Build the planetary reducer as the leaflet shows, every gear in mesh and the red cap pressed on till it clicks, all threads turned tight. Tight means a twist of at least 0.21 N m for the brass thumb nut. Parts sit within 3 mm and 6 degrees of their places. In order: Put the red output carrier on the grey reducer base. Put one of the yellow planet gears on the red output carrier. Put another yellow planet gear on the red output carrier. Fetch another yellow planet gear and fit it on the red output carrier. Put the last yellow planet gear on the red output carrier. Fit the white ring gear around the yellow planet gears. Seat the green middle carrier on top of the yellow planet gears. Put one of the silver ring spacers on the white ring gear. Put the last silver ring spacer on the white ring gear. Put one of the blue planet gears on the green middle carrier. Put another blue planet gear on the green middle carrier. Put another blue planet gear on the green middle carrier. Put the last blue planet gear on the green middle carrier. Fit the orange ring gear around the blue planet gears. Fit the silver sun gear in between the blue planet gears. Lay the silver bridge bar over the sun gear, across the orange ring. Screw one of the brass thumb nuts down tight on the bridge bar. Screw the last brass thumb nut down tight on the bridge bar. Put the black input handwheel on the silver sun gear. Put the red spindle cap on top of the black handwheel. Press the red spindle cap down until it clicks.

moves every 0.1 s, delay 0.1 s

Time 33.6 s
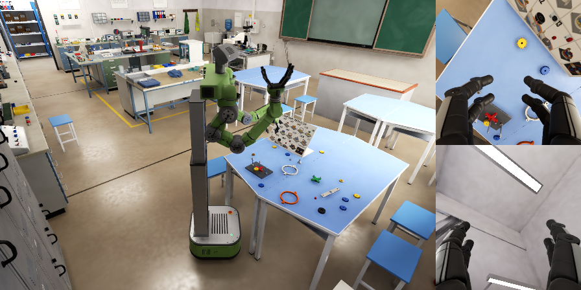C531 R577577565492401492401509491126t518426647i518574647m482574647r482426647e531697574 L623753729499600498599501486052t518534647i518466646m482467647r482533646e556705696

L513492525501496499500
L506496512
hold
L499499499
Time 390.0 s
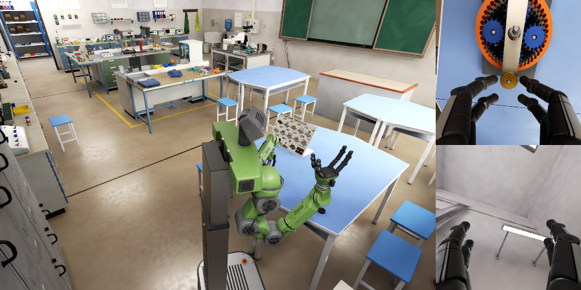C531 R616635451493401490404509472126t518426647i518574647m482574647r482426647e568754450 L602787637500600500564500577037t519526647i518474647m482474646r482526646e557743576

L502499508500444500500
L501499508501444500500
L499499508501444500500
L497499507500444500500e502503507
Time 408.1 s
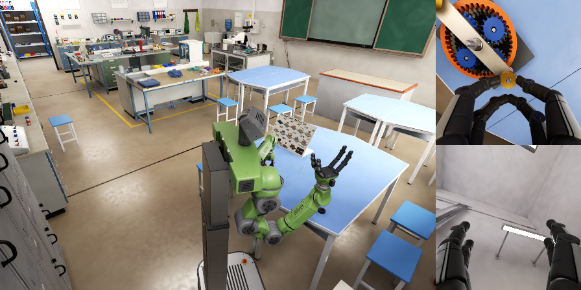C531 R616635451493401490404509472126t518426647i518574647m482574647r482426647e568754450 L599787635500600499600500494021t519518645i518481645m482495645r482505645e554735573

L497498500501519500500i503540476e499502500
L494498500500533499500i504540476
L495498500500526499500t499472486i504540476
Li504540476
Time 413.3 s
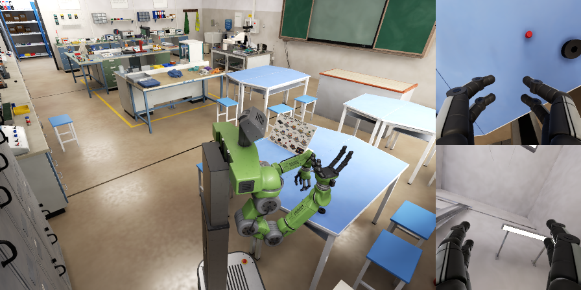C531 R616635451493401490404509472126t518426647i518574647m482574647r482426647e569754450 L651784573499600501524501403047t518532646i518469646m482469646r482531647e577735555

L534510459499510499500
L535510459500510499500
L535510459500509498500
L533510460499507498500
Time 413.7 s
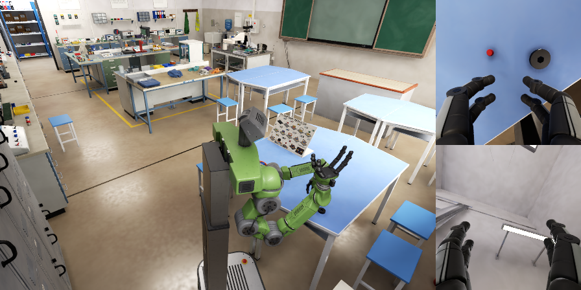C531 R616635450493401490404509472126t518426647i518574647m482574647r482426647e569754450 L666789556499600501508501400047t518532646i518469646m482469646r482531647e590733549

L526508468499505498500
L519505478500504498500
L509502490
L502500498
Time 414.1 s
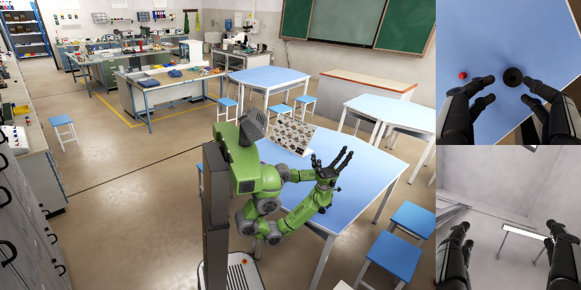C531 R616636450494401490404509472126t518426647i518574647m482574647r482426647e568754450 L677793542499600501500501400047t518532646i518469646m482469646r482531647e600729543

L499500501
hold
hold
hold
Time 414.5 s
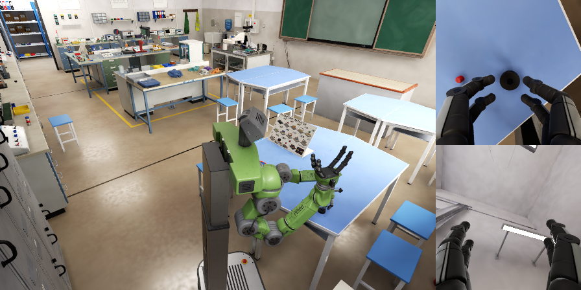C531 R616635450493401490404509472126t518426647i518574647m482574647r482426647e568754450 L678793541500600501499501400047t518532646i518469646m482469646r482531647e601729543

hold
L499499501
L498500502
hold
hold
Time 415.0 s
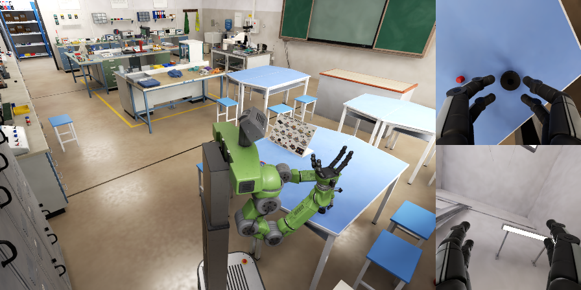C531 R616635450493401490404509472126t518426647i518574647m482574647r482426647e569754450 L678793541500600501499501400047t518532646i518469646m482469646r482531647e601730543

hold
L499503499499506500500
L498506499499512500500
L496509498500516500500
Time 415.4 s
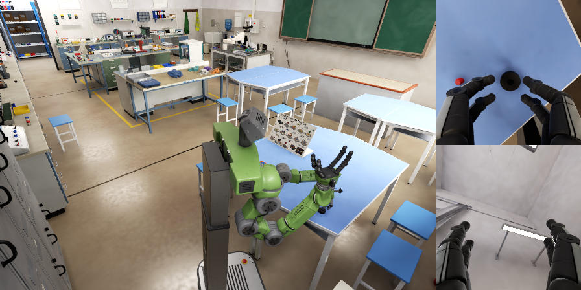C531 R616636450493401490404509472126t518426647i518574647m482574647r482426647e569754450 L678794541500600500494500400047t518532646i518469646m482469646r482531647e601730543

L496510498500518500500
L497509498500515500500
L498506499499511500500
L498505499
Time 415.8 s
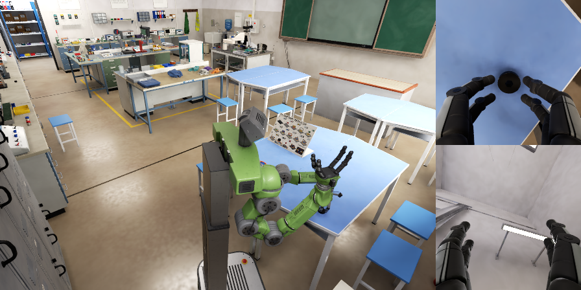C531 R616635450493401490404509472126t518426647i518574647m482574647r482426647e569754450 L677798540500600500472500404047t518532646i518469646m482469646r482531647e600731543

L498505500
L499507500
L499507500
L499507500
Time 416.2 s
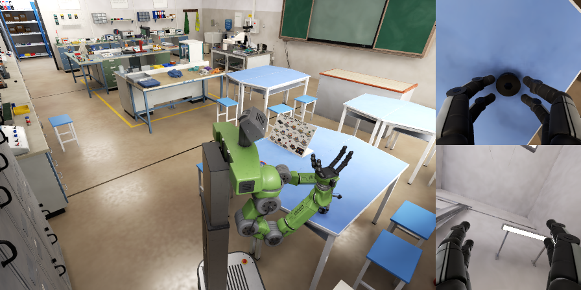C531 R616635450493401490404509472126t518426647i518574647m482574647r482426647e569754450 L677801540500600499469499405047t518532646i518469646m482469646r482531647e600732543

L499507500
L499506500
L499504501
L498502501
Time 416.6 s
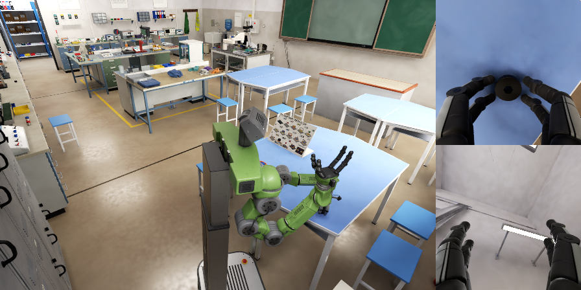C531 R616636450493401490404509472126t518426647i518574647m482574647r482426647e569754450 L677804540500600499469499405047t518532646i518469646m482469646r482531647e600733543

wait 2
L499499500
Lt500498500i500502500m500502500r500497500
Lt500492500i500508500m500508500r500492500
Lt500494500i500505500m500505500r500495500
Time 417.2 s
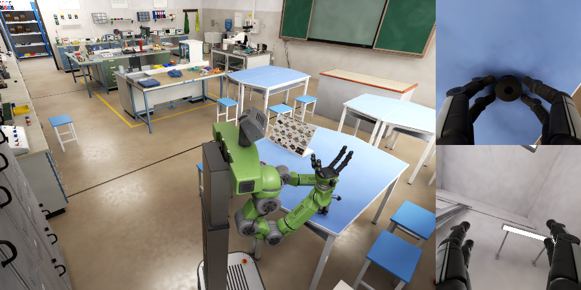C531 R616635450493401490404509472126t518426647i518574647m482574647r482426647e569754450 L677805540500600499469499405046t518532646i518469646m482469646r482531647e600733543

Lt500495499i500508498m500507498r500492498
Lt500499500i500501500m500501500r500498500
Lt500496501i500504501m500504501r500496501
Lt500497499i500505499m500504499r500495499
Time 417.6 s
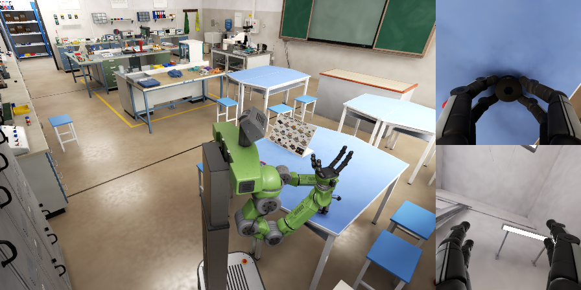C531 R616635450493401490404509472126t518426647i518574647m482574647r482426647e569754450 L677805540500600499469499405034t518525646i518476646m482476646r482524646e600733543

Lt500490496i500515495m500515495r500485495
Lt500485494i500523491m500523491r500477491
Lt500485495i500523491r500477491
hold
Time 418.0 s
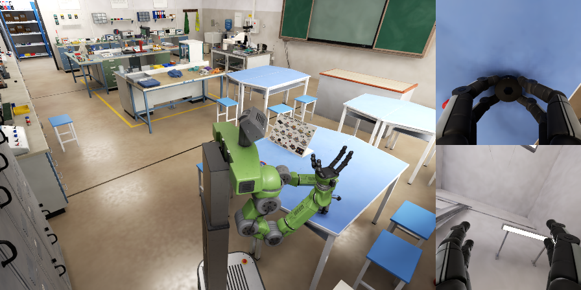C531 R616636450493401490404509472126t518426647i518574647m482574647r482426647e569755450 L677805540500600499469499405028t518522645i518478645m482479645r482522646e600733543

Li500521492
hold
hold
L499494500
L498487501
